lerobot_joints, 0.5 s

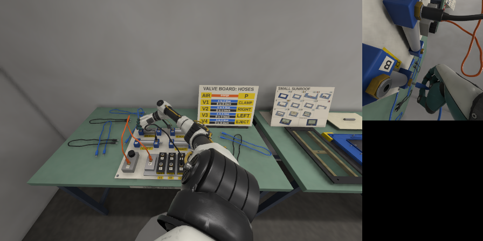R joints 23 51 59 110 -62 -148, 555 -520 86, 88 -8 -46, 9 100 0, 1, tips 17 35 106, 18 58 108, 6 46 62, -11 43 55, -22 42 50. Torso joints 409. Base. Head -64 40. Camera 32 -82 660, 32 -68 -65, -90 -43 1
{"j1.pos": 22.8, "j2.pos": 51.0, "j3.pos": 59.0, "j4.pos": 110.3, "j5.pos": -61.5, "j6.pos": -148.5, "grip.pos": 1, "thumb_x.pos": 16.8, "thumb_y.pos": 35.5, "thumb_z.pos": 105.9, "index_x.pos": 18.3, "index_y.pos": 57.7, "index_z.pos": 107.8, "middle_x.pos": 6.3, "middle_y.pos": 45.5, "middle_z.pos": 62.4, "ring_x.pos": -10.7, "ring_y.pos": 43.4, "ring_z.pos": 55.3, "little_x.pos": -22.0, "little_y.pos": 41.7, "little_z.pos": 50.5, "t1.pos": 409.0, "forward.pos": 0.0, "left.pos": 0.0, "turn_left.pos": 0.0, "pan.pos": -64.4, "tilt.pos": 40.4}

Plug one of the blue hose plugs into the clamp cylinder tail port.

{"j1.pos": 24.3, "j2.pos": 49.7, "j3.pos": 55.0, "j4.pos": 109.6, "j5.pos": -63.0, "j6.pos": -151.2, "grip.pos": 0, "thumb_x.pos": 21.3, "thumb_y.pos": 55.1, "thumb_z.pos": 94.6, "index_x.pos": 23.7, "index_y.pos": 37.5, "index_z.pos": 91.5, "middle_x.pos": 6.3, "middle_y.pos": 45.5, "middle_z.pos": 62.5, "ring_x.pos": -10.8, "ring_y.pos": 43.5, "ring_z.pos": 54.9, "little_x.pos": -21.4, "little_y.pos": 41.6, "little_z.pos": 50.8, "t1.pos": 408.8, "forward.pos": -0.1, "left.pos": -0.1, "turn_left.pos": 0.0, "pan.pos": -64.4, "tilt.pos": 40.5}
